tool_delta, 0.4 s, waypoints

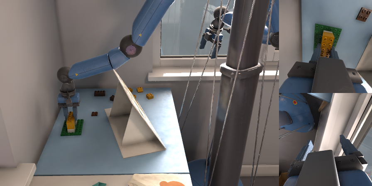R 373 577 1580, -18 97 17, -45 -24 86, 94. L -333 770 1214, 0 100 0, 100 0 7, 31. Base. Camera 1570, 0 47 88, 100 1 0

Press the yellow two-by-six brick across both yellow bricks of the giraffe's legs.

R503501500500500500500 L500500499500500500515 B500500500
